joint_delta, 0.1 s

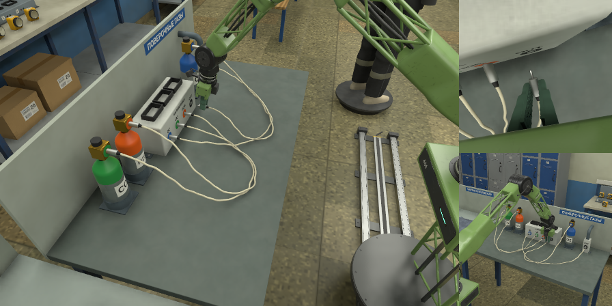R joints 16 52 88 4 29 -16, 969 -253 46, 18 -1 -98, -7 -100 0, 13. Torso joints 663. Base. Camera 654 745 797, 15 -71 -69, -98 -20 0

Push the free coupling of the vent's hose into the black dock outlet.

R501505487499509499487 B500500500
